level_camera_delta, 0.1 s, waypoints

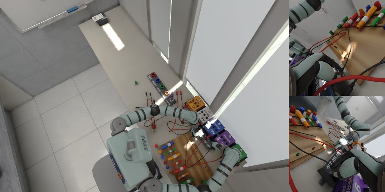R 380 1408 230, 1 100 0, -59 0 81, 6, tips 12 30 104, 18 47 106, 3 49 106. L 265 1478 342, 0 100 0, -37 0 93, 4, tips 16 -31 104, 18 -48 106, 4 -47 105. Base. Camera 1509, -8 90 42, 100 8 0

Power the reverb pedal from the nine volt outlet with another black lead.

R501501501500501500494t502514495i499491497m500495498 L506501508501499500496t498473487i499524488m501512494 B500499500
